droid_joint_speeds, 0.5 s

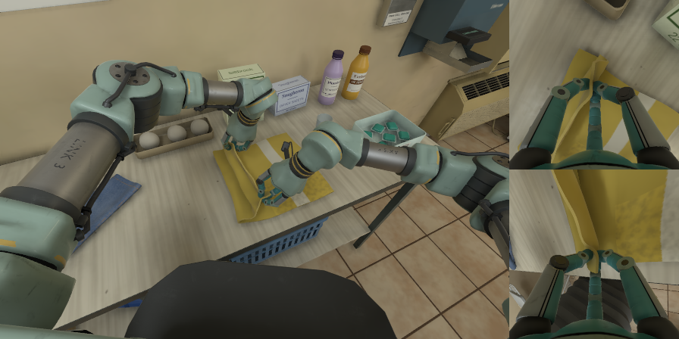R joints 71 30 -85 109 -123 74 -12, 448 6 924, 2 48 -88, -35 -82 -46, 0, tips 0 -9 147, 6 5 147, -5 5 147. L joints 91 7 -114 65 -129 96 33, 632 121 927, 20 35 -92, 98 -2 20, 0, tips 0 5 147, 11 -6 149, -6 -2 146. Torso joints 421. Base. Head 5 50. Camera 104 6 1451, 64 6 -77, 9 -100 0

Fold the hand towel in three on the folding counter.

[-0.17, 0.09, 0.08, -0.21, 0.31, -0.17, -0.38, 0.68, 0.000, 0.000, 0.000, 0.000, 0.000, 0.000, 0.000, 0.000, 0.000, -0.17, -0.36, -0.14, -0.59, -0.02, 0.07, -0.14, 0.67, 0.000, 0.000, 0.000, 0.000, 0.000, 0.000, 0.000, 0.000, 0.000, 0.000, 0.000, 0.000, 0.000, 0.00, 0.00]
